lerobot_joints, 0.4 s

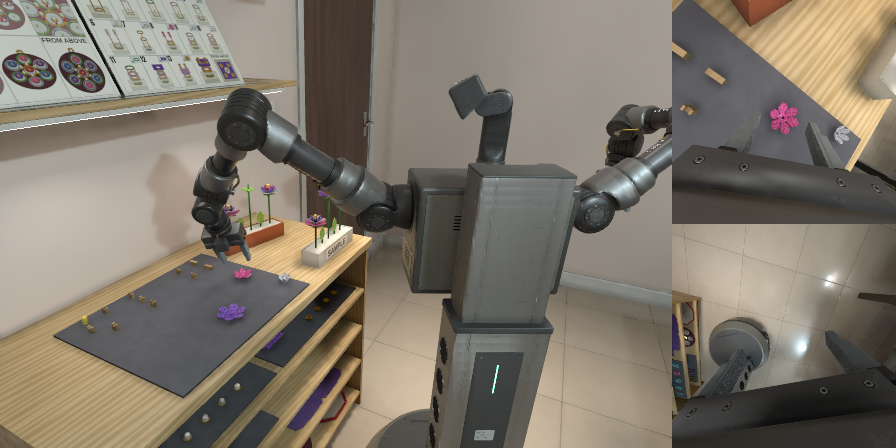R joints -5 128 3 117 -68 32 126, 361 -520 183, 0 0 -100, 0 -100 0, 110. L joints 23 134 -83 114 -5 32 -87, 194 651 78, 39 -19 -90, -7 -98 17, 63. Torso joints 600. Base. Camera -932 370 654, 92 -1 -38, -1 -100 1
{"right_j1.pos": -5.0, "right_j2.pos": 127.7, "right_j3.pos": 3.4, "right_j4.pos": 117.4, "right_j5.pos": -68.3, "right_j6.pos": 31.6, "right_j7.pos": 126.5, "right_grip.pos": 100, "left_j1.pos": 23.2, "left_j2.pos": 134.4, "left_j3.pos": -83.2, "left_j4.pos": 113.6, "left_j5.pos": -4.7, "left_j6.pos": 31.6, "left_j7.pos": -86.6, "left_grip.pos": 57, "t1.pos": 600.1, "forward.pos": 0.0, "left.pos": 0.0, "turn_left.pos": 0.0}

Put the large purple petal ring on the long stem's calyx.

{"right_j1.pos": -5.0, "right_j2.pos": 127.8, "right_j3.pos": 3.4, "right_j4.pos": 117.4, "right_j5.pos": -68.2, "right_j6.pos": 31.6, "right_j7.pos": 126.5, "right_grip.pos": 100, "left_j1.pos": 24.0, "left_j2.pos": 137.2, "left_j3.pos": -104.2, "left_j4.pos": 112.4, "left_j5.pos": 13.4, "left_j6.pos": 38.8, "left_j7.pos": -104.7, "left_grip.pos": 57, "t1.pos": 600.2, "forward.pos": 0.0, "left.pos": -0.1, "turn_left.pos": 0.0}
